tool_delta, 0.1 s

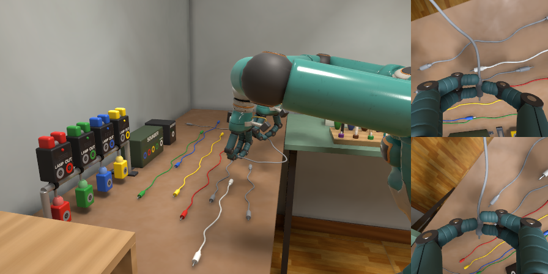R 192 312 1021, -8 99 13, -87 -1 -50, 3, tips 0 -11 129, 12 8 129, -12 10 130. L 88 328 880, -10 99 8, -54 1 -84, 3, tips 0 11 129, 12 -9 129, -12 -10 131. Base. Camera 414, 0 29 96, 100 0 0

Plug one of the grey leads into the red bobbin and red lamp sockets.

R503507493499500492497t500515490i500489494m500486492 L492500497502500517497t500485490i500511494m500514492
